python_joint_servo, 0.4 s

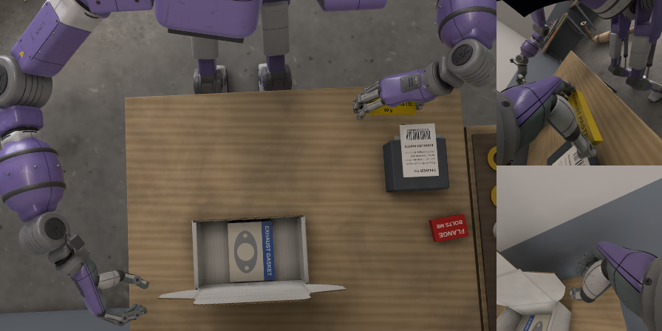R joints 67 50 -37 80 96 -38 28, 641 -222 958, 15 84 -53, 98 -18 0, 32, tips 15 23 124, 21 70 125, 4 70 125, -13 71 122. L joints -8 47 41 131 97 -91 -84, 276 308 901, 26 -2 -96, 7 100 0, 96, tips 15 15 120, 21 -114 120, 4 -114 121, -12 -108 121. Torso joints 422. Base. Camera 508 2 2057, -10 0 -99, 5 100 -1
right.servo_j([1.176, 0.878, -0.647, 1.402, 1.677, -0.656, 0.496])
right.gripper.move(0.032)
right.move_thumb(0.015, 0.023, 0.124)
right.move_index(0.021, 0.070, 0.125)
right.move_middle(0.004, 0.070, 0.125)
right.move_ring(-0.013, 0.071, 0.122)
left.servo_j([-0.144, 0.820, 0.711, 2.295, 1.694, -1.581, -1.458])
left.gripper.move(0.096)
left.move_thumb(0.015, 0.015, 0.120)
left.move_index(0.021, -0.114, 0.120)
left.move_middle(0.004, -0.114, 0.121)
left.move_ring(-0.012, -0.108, 0.121)
torso.move(0.422)
base.move(0.000, 0.000, 0.000)

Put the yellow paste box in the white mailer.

right.servo_j([1.176, 0.879, -0.647, 1.403, 1.676, -0.657, 0.498])
right.move_thumb(0.015, 0.024, 0.124)
left.servo_j([0.236, 1.019, 0.249, 2.287, 1.615, -1.391, -1.174])
left.move_thumb(0.014, 0.010, 0.121)
left.move_index(0.021, -0.106, 0.123)
left.move_middle(0.004, -0.111, 0.122)
